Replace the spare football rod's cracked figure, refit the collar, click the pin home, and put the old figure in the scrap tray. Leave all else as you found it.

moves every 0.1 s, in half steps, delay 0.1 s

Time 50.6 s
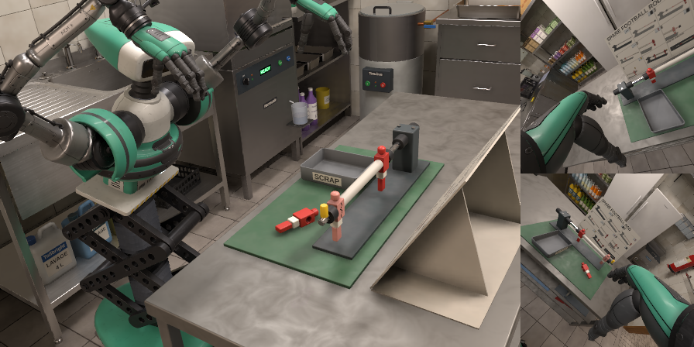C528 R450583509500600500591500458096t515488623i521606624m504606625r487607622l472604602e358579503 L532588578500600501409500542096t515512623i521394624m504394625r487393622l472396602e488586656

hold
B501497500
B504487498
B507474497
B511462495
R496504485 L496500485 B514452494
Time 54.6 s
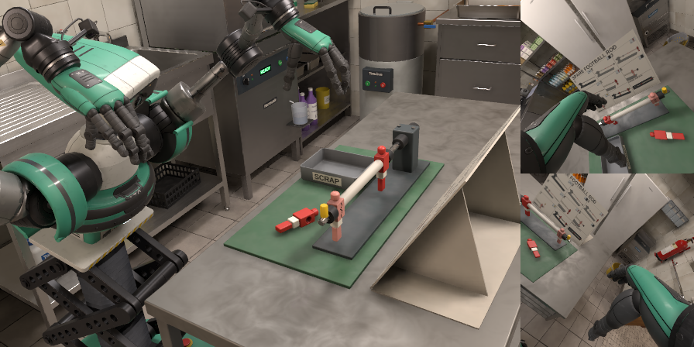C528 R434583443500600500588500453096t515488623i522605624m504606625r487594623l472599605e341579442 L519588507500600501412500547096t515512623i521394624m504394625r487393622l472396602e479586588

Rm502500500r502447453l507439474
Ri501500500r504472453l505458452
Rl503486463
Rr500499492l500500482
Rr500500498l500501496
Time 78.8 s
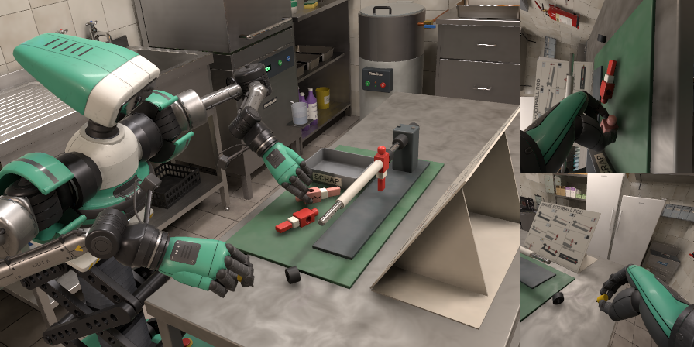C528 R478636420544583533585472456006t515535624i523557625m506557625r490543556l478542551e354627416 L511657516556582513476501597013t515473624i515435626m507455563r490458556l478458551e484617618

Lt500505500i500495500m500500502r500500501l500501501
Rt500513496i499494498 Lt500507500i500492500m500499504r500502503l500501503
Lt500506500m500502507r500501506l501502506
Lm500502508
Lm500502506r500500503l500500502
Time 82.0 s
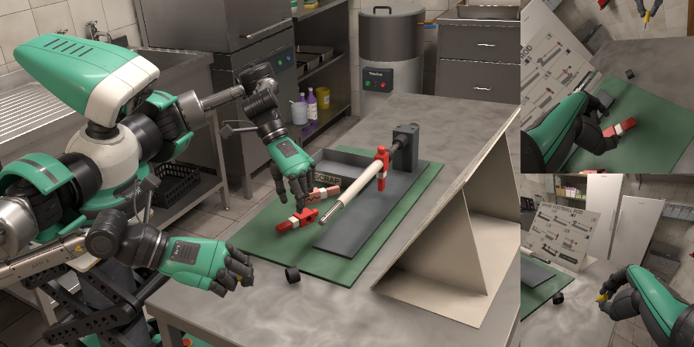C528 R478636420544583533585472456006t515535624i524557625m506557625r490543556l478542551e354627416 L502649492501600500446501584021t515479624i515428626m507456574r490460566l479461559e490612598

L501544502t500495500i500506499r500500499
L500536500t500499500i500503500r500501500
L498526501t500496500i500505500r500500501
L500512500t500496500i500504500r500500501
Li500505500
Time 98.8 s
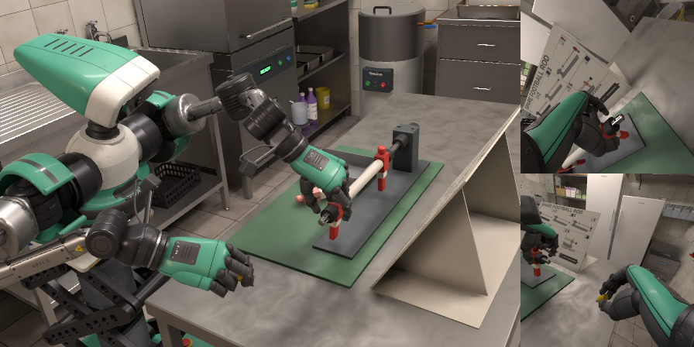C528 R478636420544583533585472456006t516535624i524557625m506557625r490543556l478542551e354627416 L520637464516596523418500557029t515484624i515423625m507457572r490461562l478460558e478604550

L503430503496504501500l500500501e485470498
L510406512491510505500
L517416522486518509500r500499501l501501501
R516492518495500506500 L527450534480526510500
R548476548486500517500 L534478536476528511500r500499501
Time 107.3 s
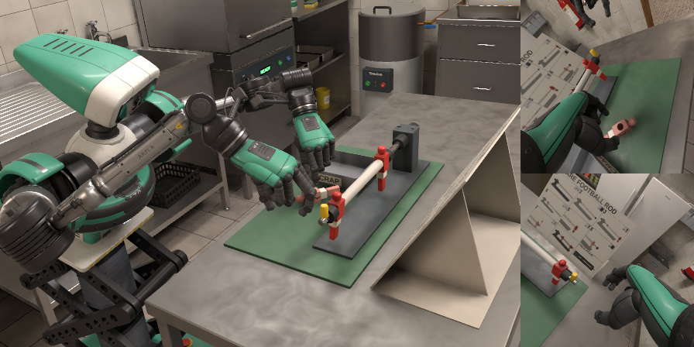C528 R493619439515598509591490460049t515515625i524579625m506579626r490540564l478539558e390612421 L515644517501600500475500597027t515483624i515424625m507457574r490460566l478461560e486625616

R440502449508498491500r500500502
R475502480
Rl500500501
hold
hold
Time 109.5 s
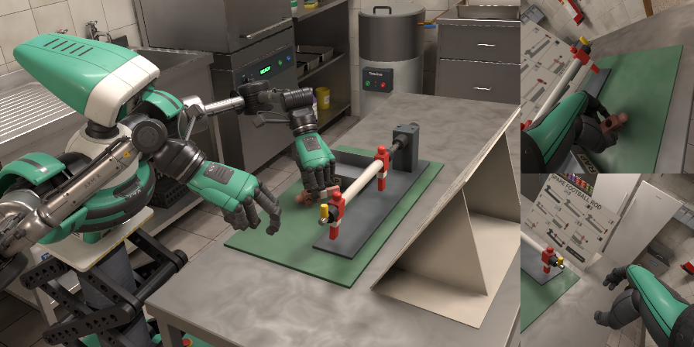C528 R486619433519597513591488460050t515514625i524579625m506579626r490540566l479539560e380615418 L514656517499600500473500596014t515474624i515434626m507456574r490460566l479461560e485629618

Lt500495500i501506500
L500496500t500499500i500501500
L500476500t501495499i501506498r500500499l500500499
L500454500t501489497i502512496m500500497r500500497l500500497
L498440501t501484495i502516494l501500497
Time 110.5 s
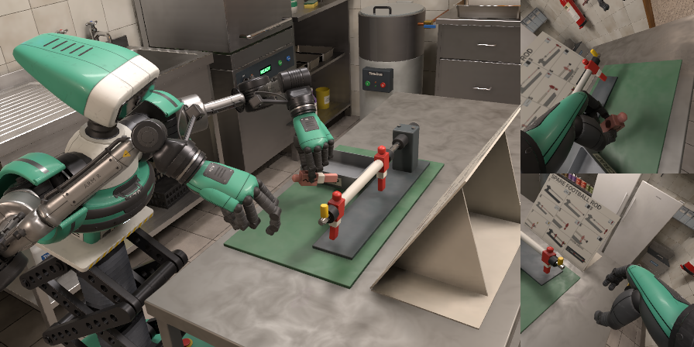C528 R486619433519597513591488460050t515514625i524579625m506579626r490540566l479539560e380615418 L514644517500600500473500596008t515471624i516439625m507456568r490460560l479460554e486625616

Lm500500497l500500498
Lm500500497r500499498l500499498
L500500500m500500497
L503500501
Lm500499498r499499499l500499499
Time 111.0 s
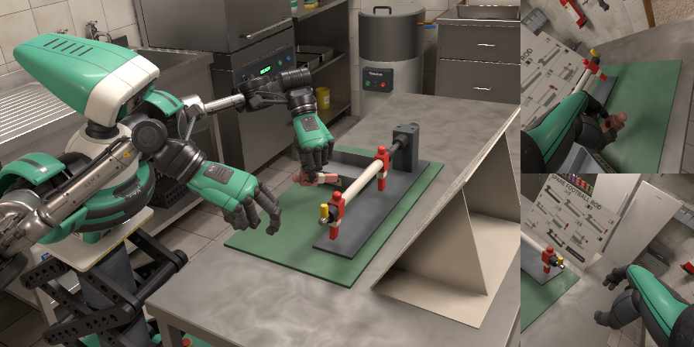C528 R486619433519597513591488460050t515514625i524579625m506579626r490540566l479539560e380615418 L514644517500600500473500596008t515471624i516439626m507456564r490459557l478459552e486625616

L500500500
hold
Lr500499499
L507494515501506496500
L519484540501520491500
L530480562501532489500
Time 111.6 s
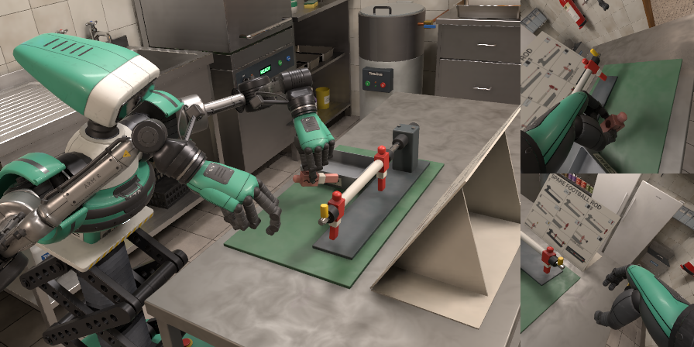C528 R486619433519597513591488460050t515514625i524579625m506579626r490540566l479539560e380615418 L516644518502600500476500597009t515471624i515439626m507455563r490458556l478458551e486625617

L534484569500536487500
L533492567500538487500e481500533
L533496567500538487500
L533500567500536487500
L533508567500536487500
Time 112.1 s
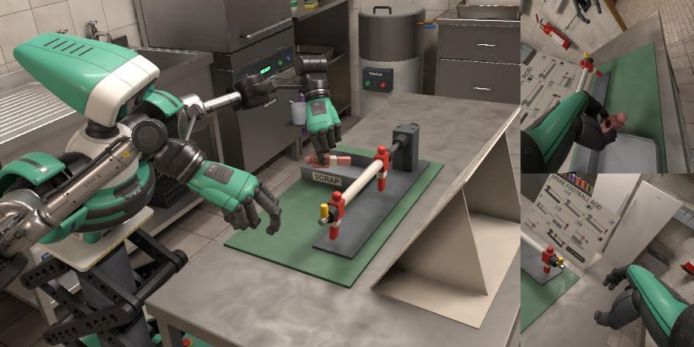C528 R485619433519597513591488460050t515514625i524579625m506579626r490540566l479539560e380615418 L526641537513599497511501599009t515471624i515439626m507455563r490458556l478458551e482626625

L528528558500532487500
L521560542501522491500
L511572522503512495500
L505558509
L501532502t501494499i501506499
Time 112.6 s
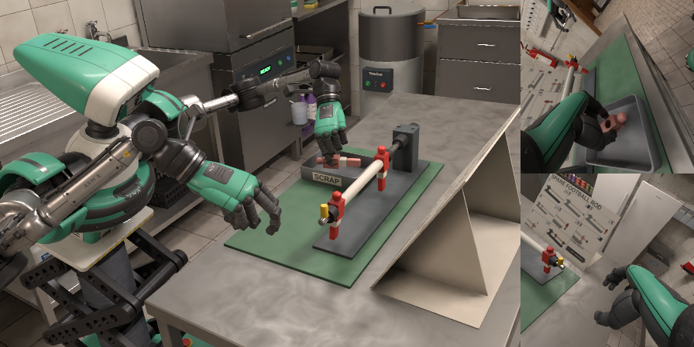C528 R486619433519597513591488460050t515514625i524579625m506579626r490540566l479539560e380615418 L531654546519598495528499596009t515471624i515439626m507455563r490458556l478458551e479630630

Lt499500500i500501500
L497502499t500501500i500499500
Lt500501500i500498500
L500502500t501502500i500498500
Lt501503500i500497500
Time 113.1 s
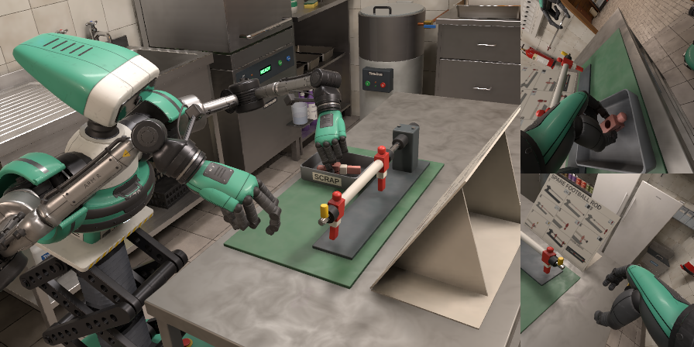C528 R486619433519597513591488460050t515514625i524579625m506579626r490540566l479539560e380615418 L531655546519598495528499596012t515473624i515437626m507455562r490458556l478458551e478631630

Lt500508500i500491500m500501504r500500503l500501503
Lt500509500i500489499r500501504
Lt500505500m499502507r500503504l501502506
Lt500502500m499501507r500501505l500501503
L500488500m500500506r500500504l500500503
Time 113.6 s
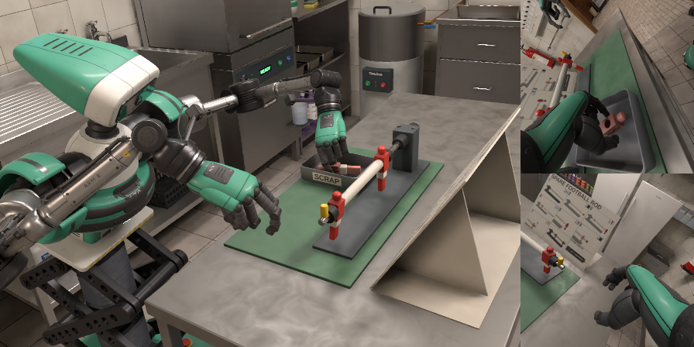C528 R486619433519597513591488460050t515514625i524579625m506579626r490540566l479539560e380615418 L531655546519598495528499596025t515482624i515425625m506457570r490460561l478460556e478631630

L500458500r500499503l500500502
L498430501m500500502r500500502
L494416502r500500502l501500501e512474484
L492414502l501500501e509472487
L488408508r500500501
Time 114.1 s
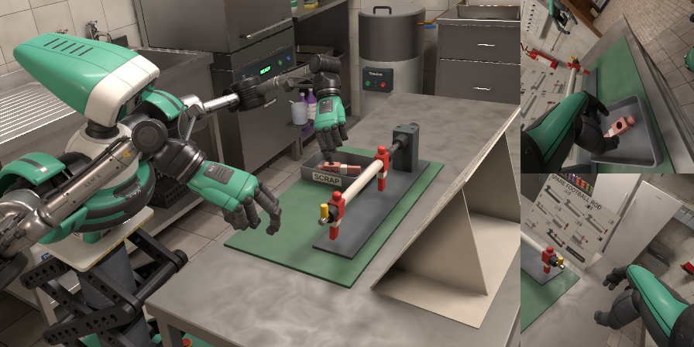C528 R485619433519597513591488460050t515514625i524579625m506579626r490540566l479539560e380615418 L530639546519598495528499596026t515482624i515425625m506457574r490459565l479460559e480626627

L481404512l500501501
L476398516
L476412516
L484448509
L495484504
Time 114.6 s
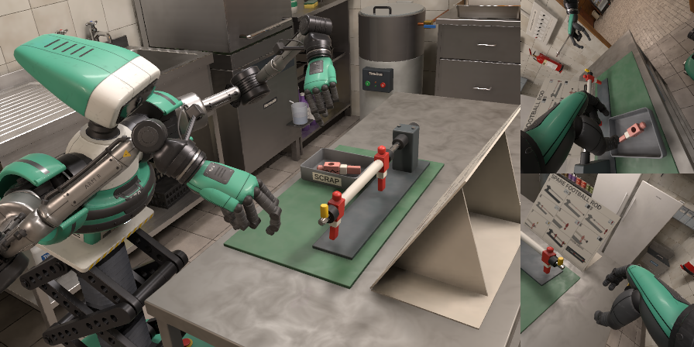C528 R485619433519597513591488460050t515514625i524579625m506579626r490540566l479539560e381615418 L526618549520598495528499596026t515482624i515425625m506457574r490460566l478461560e482620623

hold
hold
hold
L500498500498500501500
hold
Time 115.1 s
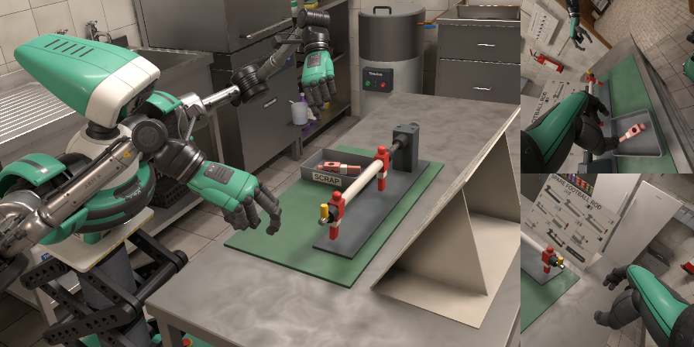C528 R485619433519597513591488460050t515514625i524579625m506579626r490540566l479539560e380615418 L526618550519598495528500596026t515482624i515425625m506457574r490460566l478461560e482620623

L500500500
hold
hold
hold
hold
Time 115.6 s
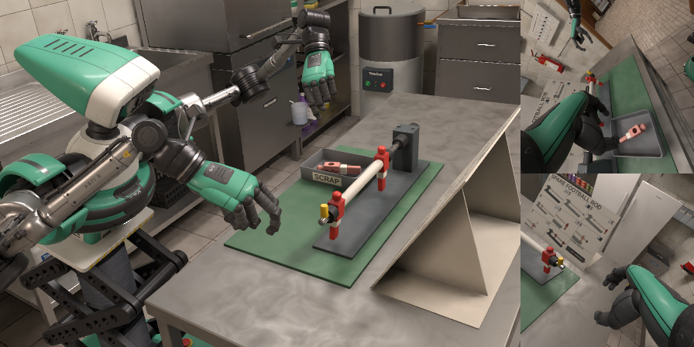C528 R486619433519597513591488460050t515514625i524579625m506579626r490540566l479539560e380615418 L526618550519598494528500596026t515482624i515425625m506457574r490460566l478461560e482620623

hold
hold
hold
hold
hold
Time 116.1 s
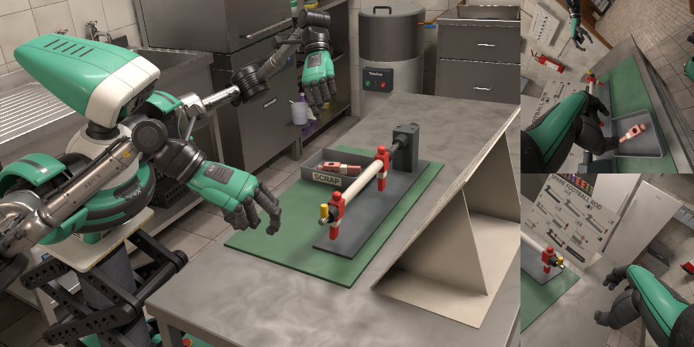C528 R486619433519597513591488460050t515514625i524579625m506579626r490540566l479539560e380615418 L526618550519598494528500596026t515482624i515425625m506457574r490460566l478461560e482620623

done
